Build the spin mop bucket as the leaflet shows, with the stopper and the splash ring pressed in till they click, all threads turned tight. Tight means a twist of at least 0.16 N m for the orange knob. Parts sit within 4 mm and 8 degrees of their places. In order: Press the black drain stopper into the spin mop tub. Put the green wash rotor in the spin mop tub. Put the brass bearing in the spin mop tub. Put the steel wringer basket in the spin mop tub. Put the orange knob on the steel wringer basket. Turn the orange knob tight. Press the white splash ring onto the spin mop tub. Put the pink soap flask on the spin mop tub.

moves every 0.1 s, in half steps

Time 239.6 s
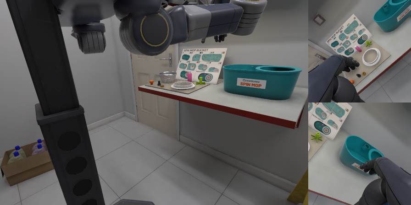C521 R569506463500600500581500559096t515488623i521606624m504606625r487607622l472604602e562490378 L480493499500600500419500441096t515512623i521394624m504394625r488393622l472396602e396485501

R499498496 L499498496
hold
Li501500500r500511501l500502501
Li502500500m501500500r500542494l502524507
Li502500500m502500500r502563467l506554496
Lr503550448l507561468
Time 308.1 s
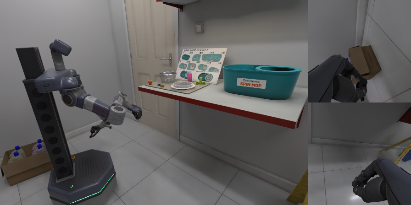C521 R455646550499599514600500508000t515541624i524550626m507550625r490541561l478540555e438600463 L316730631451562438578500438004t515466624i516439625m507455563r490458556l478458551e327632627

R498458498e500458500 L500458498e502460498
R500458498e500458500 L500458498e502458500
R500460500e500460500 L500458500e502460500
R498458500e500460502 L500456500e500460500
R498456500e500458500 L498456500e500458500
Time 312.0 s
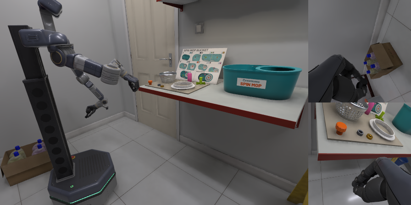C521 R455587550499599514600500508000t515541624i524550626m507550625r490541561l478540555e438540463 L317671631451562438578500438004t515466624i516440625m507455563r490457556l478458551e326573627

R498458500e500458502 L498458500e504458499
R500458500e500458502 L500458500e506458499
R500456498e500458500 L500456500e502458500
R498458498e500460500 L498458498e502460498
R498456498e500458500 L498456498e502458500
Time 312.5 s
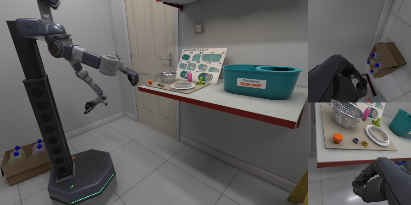C521 R455575550499599514600500508000t515541624i524550626m507550625r490541561l478540555e438529463 L316660631451562438578500438004t515466624i516440625m507455563r490457556l478458551e327561627

R498456498e500458500 L498456498e502458500
R498456498e500458500 L500456500e500458500
R498460500e500460502 L500458500e502460498
R498460500e500458502 L498458498e504460499
R498456498e500456500 L498456498e502458500
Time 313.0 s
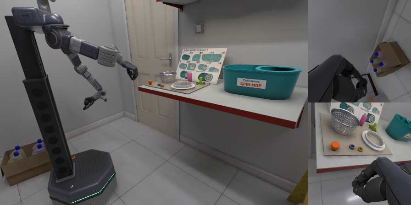C521 R455564551499599514600500508000t515541624i524550626m507550625r490541561l478540555e438518463 L317648631451562438578500438004t515466624i516440625m507455563r490457556l478458551e327550627

R498456498e500458500 L498458498e504460499
R498456498e500458500 L498456500e502458500
R498458498e500458500 L500456498e502458500
R498458498e500458500 L500458500e504460499
R498456498e500458502 L498458500e502460498
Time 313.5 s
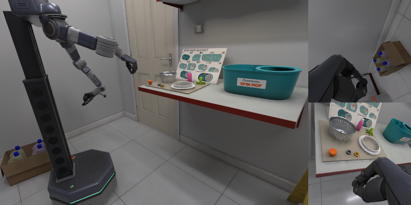C521 R455552550499599514600500508000t515541624i524550626m507550625r490541561l478540555e438506463 L317637631451562438578500438004t515466624i516440625m507455563r490457556l478458551e327538627

R500458500e500458502 L498458498e504460499
R498466500e500460502 L498464498e511462494
R498474498e498468500 L498474498e516470491
R498482498e498480500 L498482498e511482494
R498490498 L500490498
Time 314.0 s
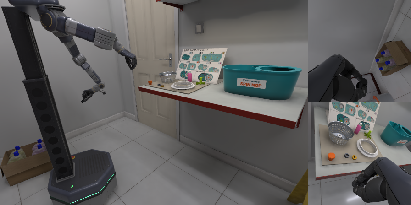C521 R455545550499599514600500508000t515541624i524550626m507550625r490541561l478540555e438497463 L316629631451562438578500438004t515466624i516440625m507455563r490457556l478458551e329529626

hold
hold
hold
R498498498
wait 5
Lt500487496i502514495
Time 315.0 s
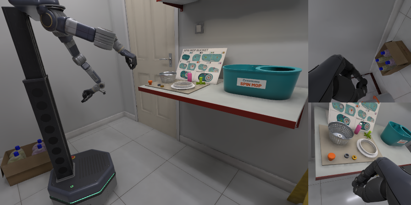C521 R455545550499599514600500508000t515541624i524550626m507550625r490541561l478540555e438497463 L317629631451562438578500438004t515466624i516440625m507455563r490457556l478458551e329529626

hold
hold
hold
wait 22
Lt502487496
hold
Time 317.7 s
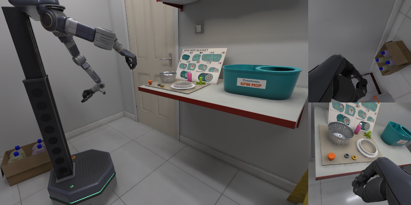C521 R455545550499599514600500508000t515541624i524550626m507550625r490541561l478540555e438497463 L317629631451562438578500438004t515466624i516440625m507455563r490457556l478458551e329529626

hold
hold
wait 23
R504492476498496500500t500502499i500501500m499500500l501499501 L521486495505510495500
R509486457498490500500t500493500i501509501m500509501r500500502l500500501 L544470489512518490500
R511484447498488500500t500482501i501521501m501522502l501499503e484478440 L557460485514524488500
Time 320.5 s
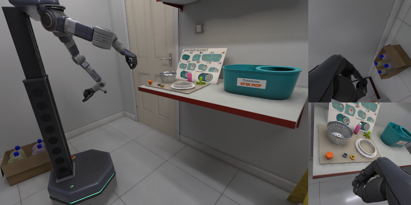C521 R457543546499599513599500511000t515540624i524552626m506552625r490541561l479540556e436495457 L322626631449566444574499432004t515466624i516440625m507455563r490457556l478458550e326527629

R511484445496488499500t500477500i501521500m500524500r500500502l500499504e483474444 L562458482515526486500
R513484445496488499500i499518499m500518499r500500502e479474444 L566456483515528484500
R513484449498488500500r500500502 L568456483513528482500
R511484449498490500500m500503500 L568458483511528482500
R511484449496490499500r500499501 L565458485511528482500
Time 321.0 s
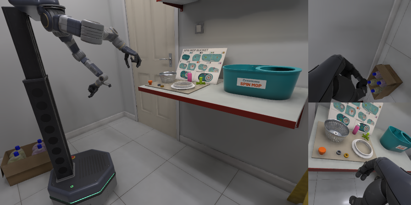C521 R460539532498599510598500522045t515517624i524576626m507577625r490541565l478539560e430489442 L340615627449580468553500415004t515466624i516440625m507455563r490457556l478458550e326520635

R511482449496488499500r500499501 L564458484511528482500e526480517
R513482449496488499500 L564458484510528479500e528478517
R513484447496488499500 L564458484508528479500
R511484449498488500500e463474457 L563458486508528479500
R511484449498490498500e462470459 L563460486506528479500
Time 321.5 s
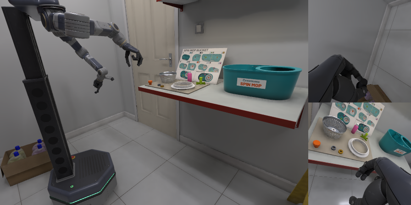C521 R464535518498600506594500533045t515517624i524577626m507577625r490540566l478539560e420483429 L358604624459591488529501404004t515466624i516440625m507455563r490457556l478458550e333515639

R511484449496490497500e465474468 L564460484504528478500
R511484449496488499500 L562460482504528478500
R513482449498488500500 L562460480504528478500
R511484449498488498500 L560462480502528478500
R511484449496490497500 L561462476500528478500
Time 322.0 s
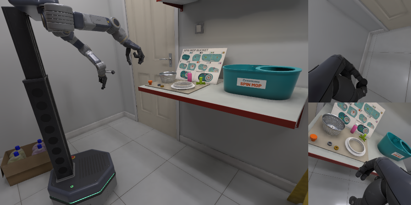C521 R468531504499600503590500543045t515517624i524577626m507577625r490540566l478539560e409477420 L376594620477597500502500400004t515466624i516440625m507455563r490457556l478458550e340510642

R510484451496490497500e467476480 L559462474500528478500e529478507
R510484451496488499500 L558464471498528477500
R510484453496488499500 L558466469498530477500
R509486459498490498500 L559468463495530479500
R504492476 L559468461493528479500e524484502
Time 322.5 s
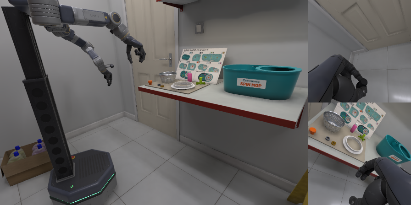C521 R471527491500600500586500552045t515517624i524577626m507577625r490540566l478539560e400472415 L394584611497600501475501403004t515466624i516440625m507455563r490457556l478458550e346505643

R499496492 L558468459493528479500e524482502
L556468457492528478500e520484501
L555470453492528478500e518488499
L555472449490528478500e519490497
L556472447489528480500e519490497
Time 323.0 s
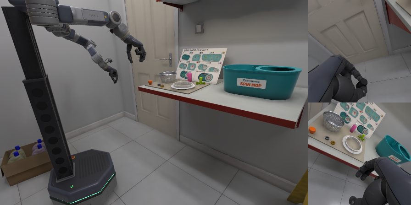C521 R471527490500600500585500552045t515517624i524577626m507577625r490540566l478539560e399472415 L411576598516598492451501413004t515466624i516440625m507455563r490457556l478458550e352501643

L556472443489530482500e519494495
L555474438487530482500e519494495
L555476436485528481500e521494493
L556476434485528483500e524496490
L554476430483528483500e524500488
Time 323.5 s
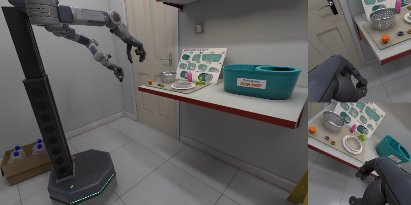C521 R471527490500600500585500552045t515517624i524577626m507577625r490540566l478539560e399472415 L428569580527593474429501430004t515466624i516440625m507455563r490457556l478458550e359500641

L553478426482528485500e527502484
L552480420482528485500e530504481
L553480416482528487500e533506475
L553482414482528489500e535508472
L551484413482528489500e538508468
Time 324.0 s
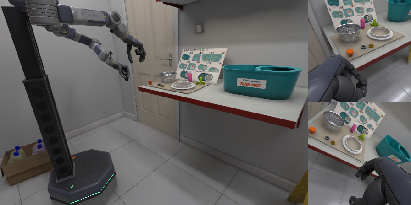C521 R471527490500600500585500552045t515517624i524577626m507577625r490540566l478539560e399472415 L443563557528583452413501451004t515466624i516440625m507455563r490457556l478458550e368501634

L550486411480528488500e541506462
L548486409479526490500e544506457
L548488409481524493500e545506451
L546488408481524495500e548504443
L544488410481524495500e547498441
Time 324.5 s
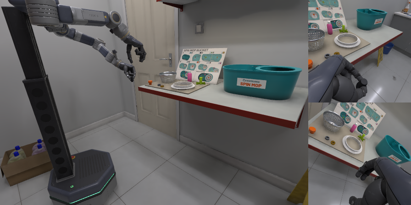C521 R471527490500600500585500552045t515517624i524577626m507577625r490540566l478539560e399472415 L457560531519571432403501474004t515466624i516440625m507455563r490457556l478458550e380501622

L543490416483522495500e545496439
L534492433487518496500e536496445
L522494453488512498500e525496458
L510496477494506499500
hold
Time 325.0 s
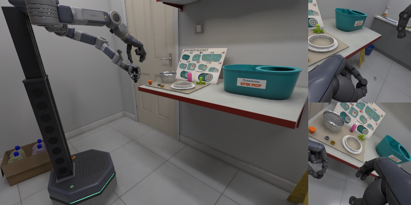C521 R471527490500600500585500552045t515517624i524577626m507577625r490540566l478539560e399472415 L464558514510562422401502489004t515466624i516440625m507455563r490457556l478458550e389500610

hold
hold
hold
hold
R496500501
R495500503 L496500501
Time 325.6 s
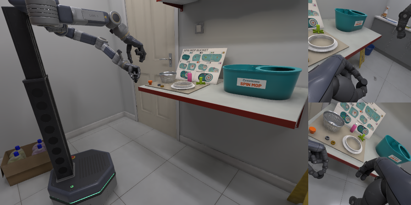C521 R471527490500600500585500552045t515517624i524577626m507577625r490540566l478539560e399472415 L464558514510562422401502489004t515466624i516440625m507455563r490457556l478458550e389500610

hold
hold
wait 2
B501498501
B503494503
B507488506
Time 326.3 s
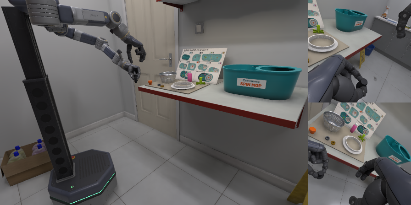C521 R472527490500600500585499552045t515517624i524577626m507577625r490540566l478539560e401473414 L465558515510562422401502488004t515466624i516440625m507455563r490457556l478458550e389500609

B511481510
B515474514
B519468517
B522463519
B525458522
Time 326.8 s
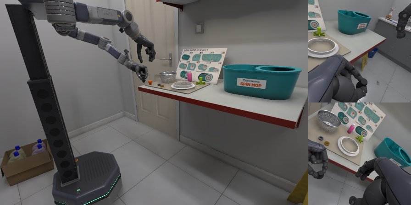C521 R488527488500600500582500557045t515517624i524577626m507577625r490540566l478539560e421473409 L480558512515562423402502483004t515466624i516440625m507455563r490457556l478458550e399500602

B528454524
B530450526
B532447528
B534444530
B536441531
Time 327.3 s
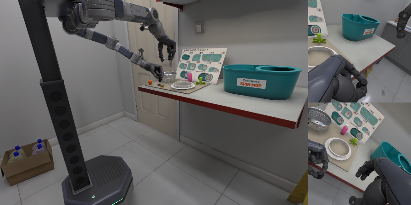C521 R518527487500600500576499565045t515517624i524577626m507577625r490540566l478539560e460473401 L507558510522562425404502473004t515466624i516440625m507455563r490457556l478458550e418500592

B537440532
B537439533
B537439532
B537440532
B536442531
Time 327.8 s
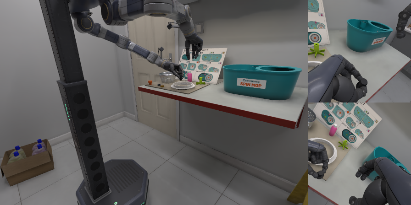C521 R554527489500600501567500574045t515517624i524577626m507577625r490540566l478539560e507472397 L541558511531562428408502461004t515466624i516440625m507455563r490457556l478458550e442500581

B535443530
B533446529
B531449527
B528453525
B525458522
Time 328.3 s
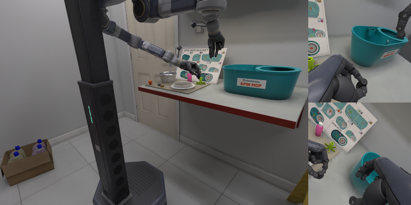C521 R586527495500600500559500581045t515517624i524577626m507577625r490540566l478539560e548472398 L570558515539562432413502452004t515466624i516440625m507455563r490457556l478458550e463500575

B522463520
B519468517
B516473514
B512480511
B508486507
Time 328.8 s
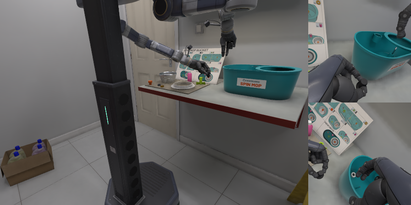C521 R603527500500600500554500584045t515517624i524577626m507577625r490540566l478539560e571472401 L586558519543562434416502446004t515466624i516440625m507455563r490457556l478458550e476500572

B504493504
hold
hold
hold
hold
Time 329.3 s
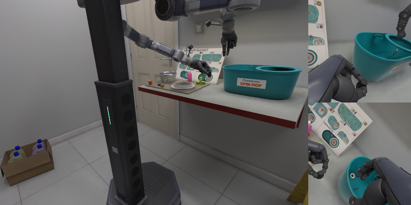C521 R603527501500600500553499585045t515517624i524577626m507577625r490540566l478539560e573472401 L587557520544562435416502446004t515466624i516440625m507455563r490457556l478458550e477500572

hold
hold
hold
hold
hold
